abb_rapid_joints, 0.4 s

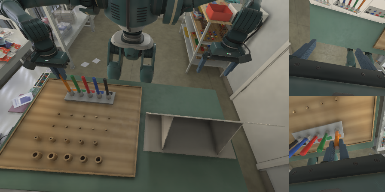R joints 91 57 -89 108 -89 92 -130, 438 -259 959, -1 -1 -100, 2 -100 1, 14. L joints -18 118 18 107 115 -81 24, 393 396 1044, 0 0 -100, 0 -100 0, 110. Torso joints 380. Base. Camera 842 98 1420, -60 3 -80, -7 99 9
T_ROB_R: MoveAbsJ [90.7,57.0,-88.8,108.0,-89.1,92.1,-129.8], vmax, fine, tool0;
T_ROB_R: g_MoveTo 13.9;
T_ROB_L: MoveAbsJ [-17.8,117.8,17.9,107.4,114.8,-80.5,24.0], vmax, fine, tool0;
T_ROB_L: g_MoveTo 110.0;
Set_torso [380.5];
Set_base [0.0,0.0,0.0];

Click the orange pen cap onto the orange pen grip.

T_ROB_R: MoveAbsJ [89.6,56.9,-89.3,107.7,-90.0,91.0,-130.0], vmax, fine, tool0;
T_ROB_R: g_MoveTo 0.0;
T_ROB_L: MoveAbsJ [-18.2,118.0,18.0,107.2,114.9,-80.4,24.0], vmax, fine, tool0;
Set_base [0.0,-0.1,0.0];
